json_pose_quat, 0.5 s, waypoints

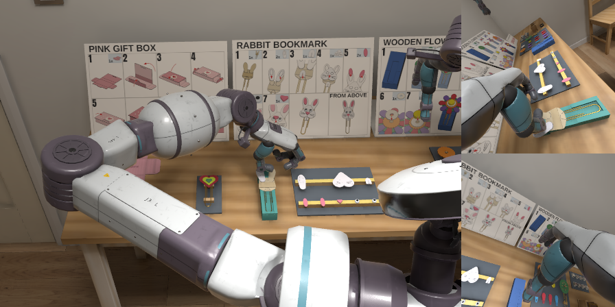R 704 -51 293, 0 0 -100, 100 0 0, 119, tips 21 -14 152, 30 130 154, 6 130 155. L 637 284 53, -1 0 -100, -36 93 0, 14, tips 24 -35 133, 26 -82 135, 9 -55 93. Base. Camera -373 231 1049, 72 13 -68, 17 -99 -1
{"right": {"position": [0.704, -0.051, 0.293], "rotation": [0.000, 0.707, 0.707, 0.000], "gripper": 0.119, "thumb": [0.021, -0.014, 0.152], "index": [0.030, 0.130, 0.154], "middle": [0.006, 0.130, 0.155]}, "left": {"position": [0.637, 0.284, 0.053], "rotation": [0.003, 0.182, -0.983, 0.000], "gripper": 0.014, "thumb": [0.024, -0.035, 0.133], "index": [0.026, -0.082, 0.135], "middle": [0.009, -0.055, 0.093]}, "base": [0.000, 0.000, 0.000]}

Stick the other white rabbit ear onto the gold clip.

{"right": {"position": [0.705, -0.051, 0.292]}, "left": {"position": [0.644, 0.217, 0.037], "rotation": [0.000, 0.121, -0.993, 0.002], "middle": [0.009, -0.054, 0.092]}}
